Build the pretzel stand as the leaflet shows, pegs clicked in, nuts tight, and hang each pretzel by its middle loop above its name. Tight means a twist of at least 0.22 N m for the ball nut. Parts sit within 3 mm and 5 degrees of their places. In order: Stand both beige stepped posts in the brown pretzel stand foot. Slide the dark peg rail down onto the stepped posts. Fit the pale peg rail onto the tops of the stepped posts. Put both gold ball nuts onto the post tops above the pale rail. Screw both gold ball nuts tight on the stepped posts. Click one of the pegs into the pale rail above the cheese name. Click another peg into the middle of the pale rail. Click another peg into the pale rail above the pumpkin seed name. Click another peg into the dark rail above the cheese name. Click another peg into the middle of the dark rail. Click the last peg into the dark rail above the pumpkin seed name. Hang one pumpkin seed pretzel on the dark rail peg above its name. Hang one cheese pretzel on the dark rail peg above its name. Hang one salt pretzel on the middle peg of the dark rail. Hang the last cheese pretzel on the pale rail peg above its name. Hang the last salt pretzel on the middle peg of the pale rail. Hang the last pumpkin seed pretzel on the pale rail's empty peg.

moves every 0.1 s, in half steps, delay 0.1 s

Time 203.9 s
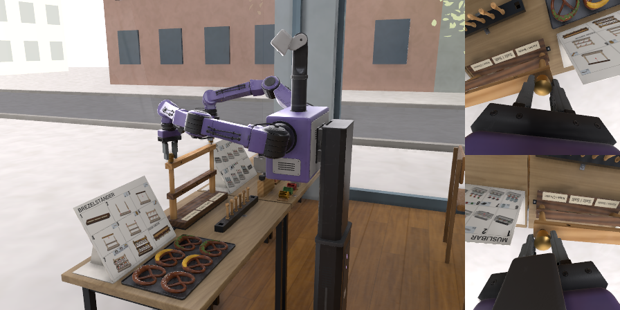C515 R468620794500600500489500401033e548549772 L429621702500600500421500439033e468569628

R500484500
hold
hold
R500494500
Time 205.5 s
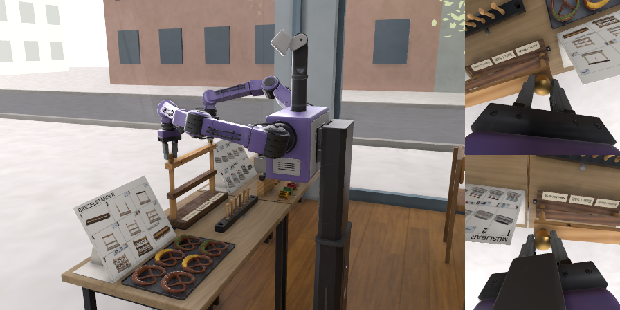C515 R468620794500600500489500401033e547549772 L429621702500600500421500439033e468569628

hold
R499508502
R499500502
R499492502
R500486500
R500484500
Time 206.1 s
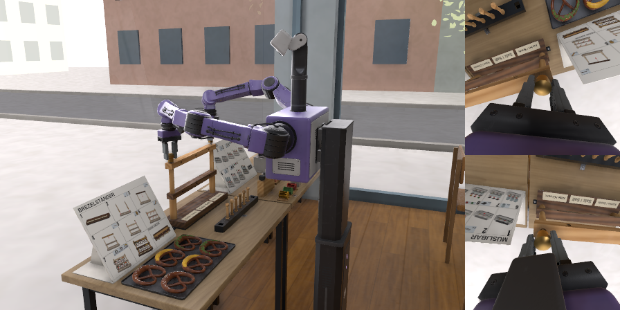C515 R468620794500600500489500401033e547549772 L429621702500600500421500439033e468569628

R501488498
hold
hold
hold
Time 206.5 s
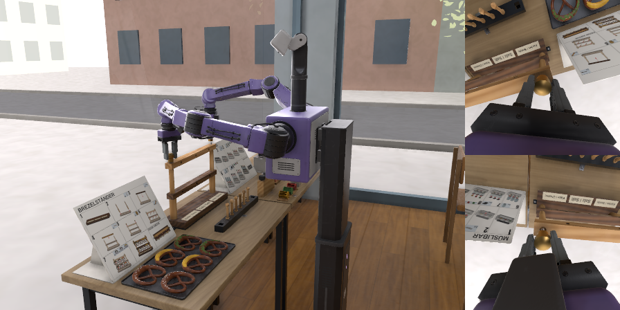C515 R468618794500600500489500401033e547549771 L429621702500600500421500439033e468569628

R500504500
R498508499
R498514499
R498516499
R500518500
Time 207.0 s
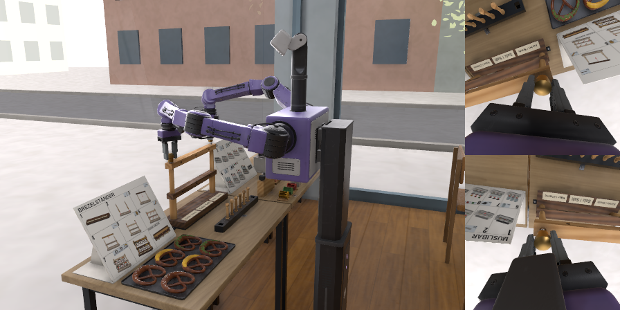C515 R468619794500600499489499401033e547549772 L429621702500600500421500439033e468569628

R500518500
hold
R500518500
hold
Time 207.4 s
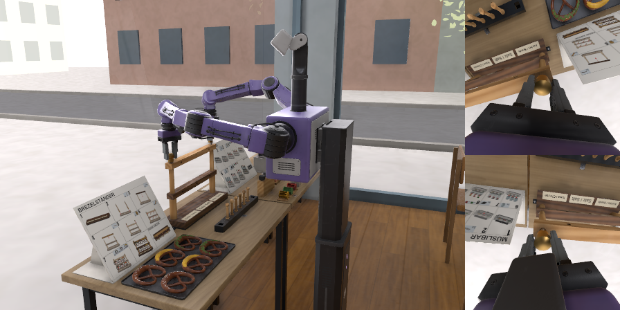C515 R468620794500600500489500401033e547549772 L429621702500600500421500439033e468569628

hold
R501510503
R501502503
R499494502
R499488502
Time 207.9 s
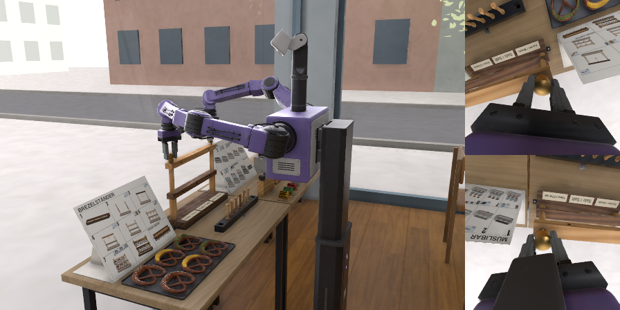C515 R468620794500600500489500401033e547549772 L429621702500600500421500439033e468569628

R500486500
hold
hold
hold
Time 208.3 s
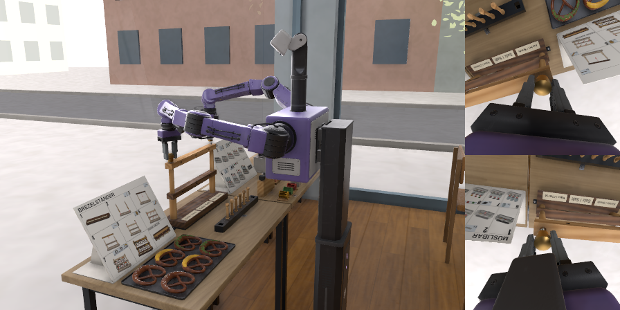C515 R468618794500600499489500401033e547549771 L429621702500600500421500439033e468569628

hold
R500504500
R501508498
R501514498
R501516498
R500518500
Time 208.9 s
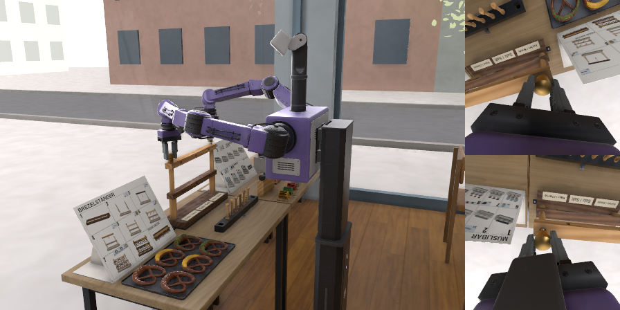C515 R468619794500600499489500401033e547549771 L429621702500600500421500439033e468569628

R500518500
hold
hold
hold
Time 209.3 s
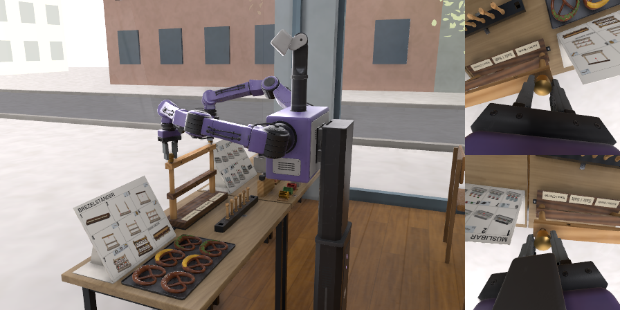C515 R468620794500600500489500401033e547549772 L429621702500600500421500439033e468569628

R501510503
R501502503
R499494502
R499488502
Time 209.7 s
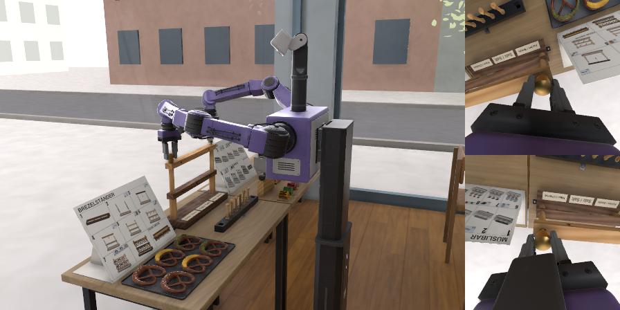C515 R468620794500600500489500401033e547549772 L429621702500600500421500439033e468569628

R500486500
hold
hold
hold
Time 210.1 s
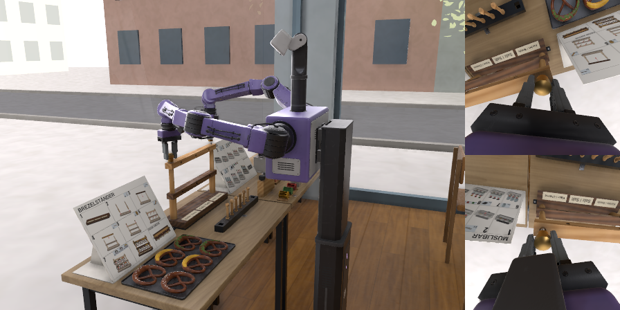C515 R468618794500600500489500401033e547549771 L429621702500600500421500439033e468569628

hold
R503504499
R505506498
R505506498
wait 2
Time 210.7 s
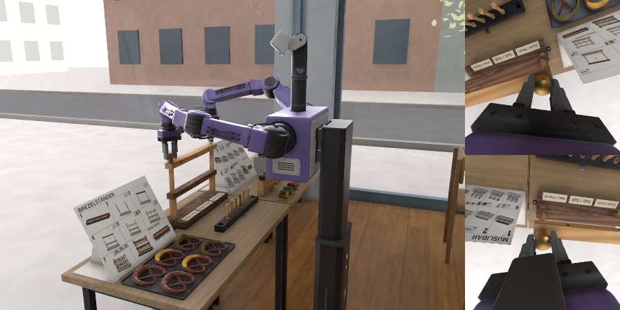C515 R468619794500600499489500401033e548549772 L429621702500600500421500439033e468569628

hold
R499504497
R501510498
R501516498
R500516500
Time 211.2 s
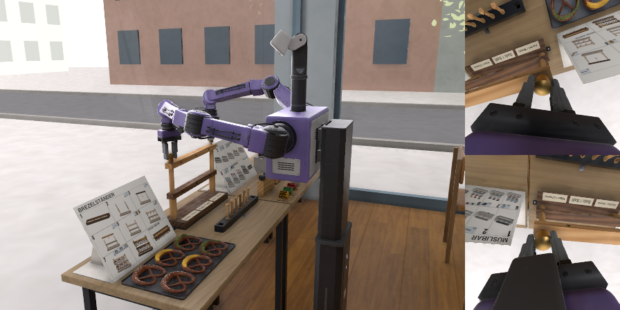C515 R469620794500600500489500401033e548549772 L429621702500600500421500439033e468569628

hold
hold
hold
R500502500500548500506 L500502500500548500506
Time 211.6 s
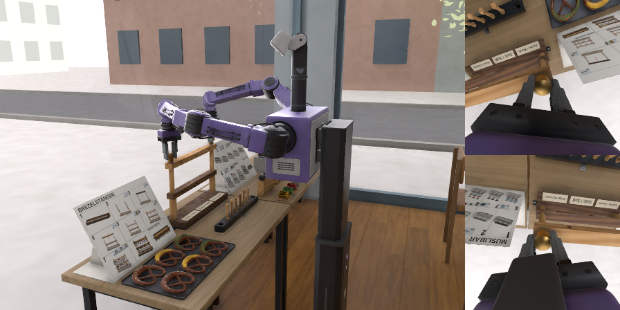C515 R469622794500600499489499401033e548549772 L429621702500600500421500439033e468569628

R498502499500596500500 L499502502500596500500
R498502499500634500500 L499502502500634500500
R498502499500648500500 L499502502500648500500
R498502499500650500500 L499502502500652500500
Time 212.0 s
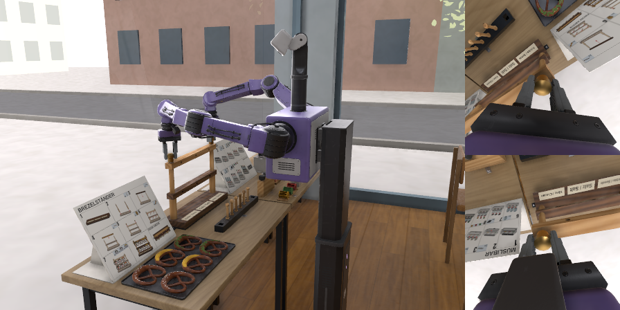C515 R469622794500600499451499413033e546547770 L429621702500600500403500475033e469568629

R499502502500652500500 L499502502500652500500
R499502502500652500500 L498502504500652500500
R499502502500652500500 L498502504500652500500
R499502502500652500500 L499502502500652500500
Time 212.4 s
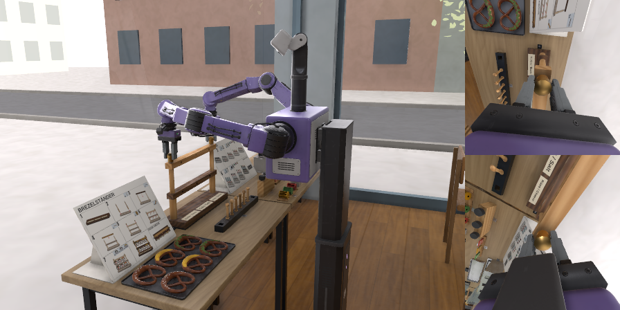C515 R469622793500600500402499480033e544543764 L429621702500600500417500556033e469567629

R499502502500652500500 L499502502500652500500
R499502502498652499500 L501502503500654500500
R499502502499652497500 L501502503500654500500
R499502502499652497500 L501502503500654500500
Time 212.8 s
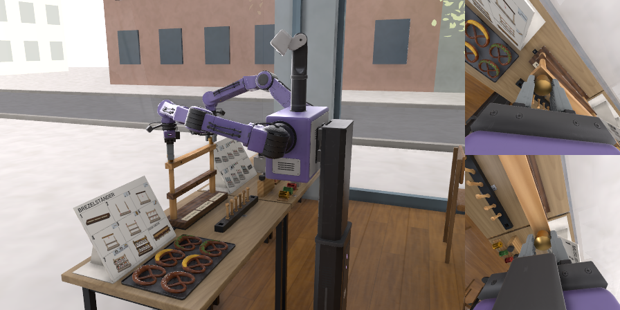C515 R468622793499600500421500562033e540541758 L429622702500600500489500599033e469566629

R499502502499652497500 L502502501500652500500
R500502500500652500500 L502502501500652500500
R500502500500652500500 L502502501500652500500
R502502501500652500500 L500502500500652500500
